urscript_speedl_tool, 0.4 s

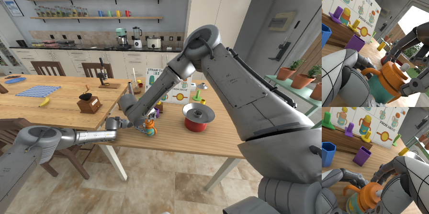R -78 486 467, 1 100 0, 64 -1 77, 56, tips 12 13 134, 27 84 135, 9 87 136, -11 46 60. L -81 543 472, 85 25 -45, -47 1 -88, 58, tips 12 -10 133, 25 -84 136, 7 -84 136, -10 -83 131. Base. Head -17 38. Camera 1357, 0 62 79, 100 0 0

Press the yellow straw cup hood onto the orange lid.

speedl(in_tool([0.005, 0.018, -0.088, 0.01, 0.01, -0.01]), a=5) # right
rq_move(90) # right
set_thumb([-0.003, -0.005, 0.000]) # right
set_index([-0.004, 0.016, 0.000]) # right
set_middle([-0.004, 0.009, 0.000]) # right
set_ring([0.000, -0.004, 0.022]) # right
speedl(in_tool([0.015, 0.001, -0.059, 0.00, 0.00, 0.00]), a=5) # left
rq_move(73) # left
set_thumb([-0.003, 0.013, 0.000]) # left
set_index([0.000, -0.026, 0.000]) # left
set_middle([0.000, -0.024, 0.000]) # left
set_ring([-0.003, -0.027, 0.000]) # left
set_base([0.000, 0.000, 0.000])
set_head([0.00, 0.00])
